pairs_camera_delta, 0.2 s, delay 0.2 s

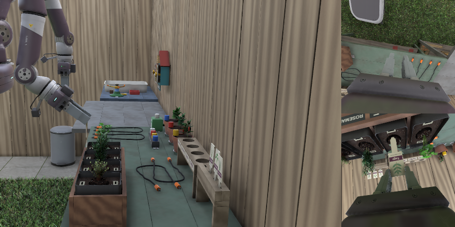R -274 13 1215, 76 60 23, -14 -20 97, 38. L -466 -105 1672, -4 98 20, -13 -20 97, 24. Base. Camera 495, 4 -98 -19

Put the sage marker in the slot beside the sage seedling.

R: position x=-1 y=+8 z=+2 rotation rx=+0.0 ry=+0.0 rz=-0.4 grip=-1 | L: position x=+0 y=+0 z=+0 rotation rx=-0.1 ry=+0.0 rz=+0.0 | base forward=+0 left=+0 turn_left=+0.0
